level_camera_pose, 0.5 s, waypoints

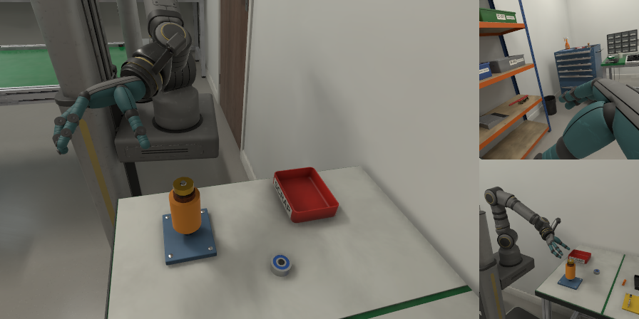R -167 230 324, 21 50 -84, -93 -18 -33, 81, tips 13 -10 103, 18 89 104, 3 90 105. Camera 467, 3 61 79, 100 -4 0
R458557331521550416407482467081t500500500i500500500m500500500

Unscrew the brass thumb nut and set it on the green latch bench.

R464555332569539439429519432081
